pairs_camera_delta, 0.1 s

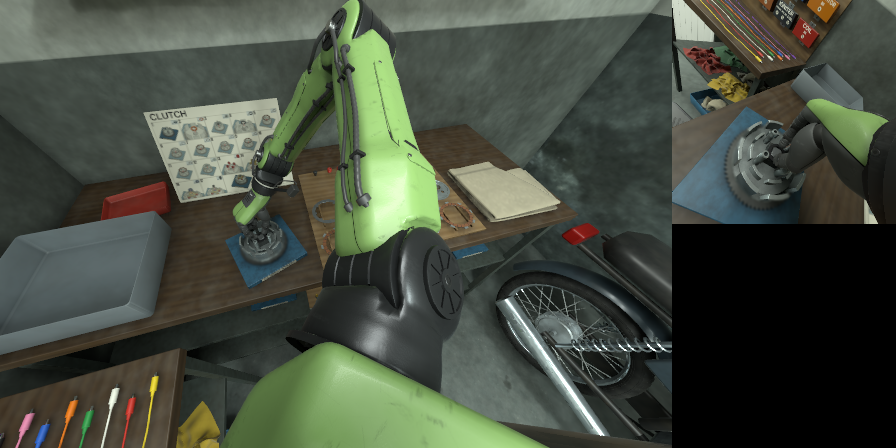R -221 26 642, 0 63 78, -82 44 -35, 4, tips 15 33 124, 16 60 126, 6 44 74, -10 40 66. Base. Head -66 52. Camera 609, 0 -61 -79

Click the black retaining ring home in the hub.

position x=+0 y=+5 z=+7 grip=+1 thumb thumb_x=+0 thumb_y=+0 thumb_z=+0 index index_x=+0 index_y=+1 index_z=+0 middle middle_x=+0 middle_y=+0 middle_z=+0 ring ring_x=+0 ring_y=+0 ring_z=+0 | base forward=+0 left=+0 turn_left=+0.0
